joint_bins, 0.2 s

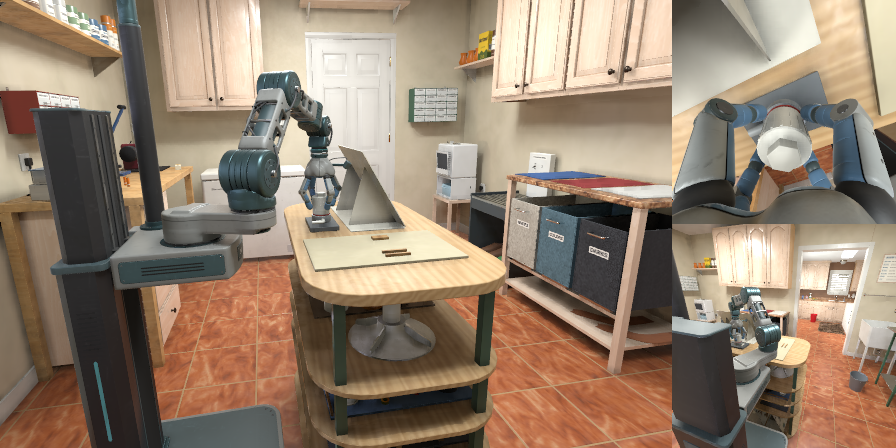R joints 22 -81 34 83 0 63 -140, 445 322 84, 0 0 -100, -95 -32 0, 67, tips 0 -43 157, 42 0 157, 0 43 158, -43 0 158. Torso joints 593. Base. Camera 216 -1033 356, 20 95 -25, 98 -21 -2

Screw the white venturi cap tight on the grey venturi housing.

128 128 128 128 128 129 128 106 128 128 128 128 128 128 128 128 128 128 128 128 128 128 128 128
